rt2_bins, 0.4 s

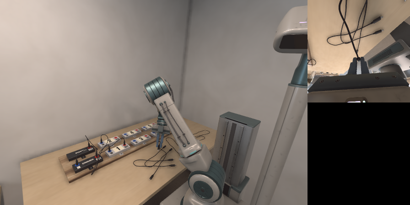R -36 -359 138, 43 32 -84, -60 80 0, 11. Base. Camera 504 187 646, -63 -72 -30, -76 65 4

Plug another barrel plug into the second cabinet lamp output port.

0 89 129 186 110 151 155 254 128 128 128
